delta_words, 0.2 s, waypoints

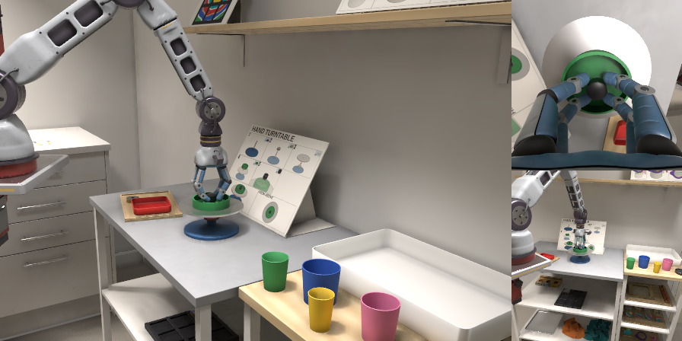R -126 413 1391, 0 100 0, -91 0 -41, 19, tips 19 -17 146, 18 17 147, -18 16 147, -18 -17 147. Base. Camera 523, 0 24 97, 100 -1 0

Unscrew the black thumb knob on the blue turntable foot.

R down 1 tipaway 0 close 9t500505500i500495500m500495500r500505500 B500500500
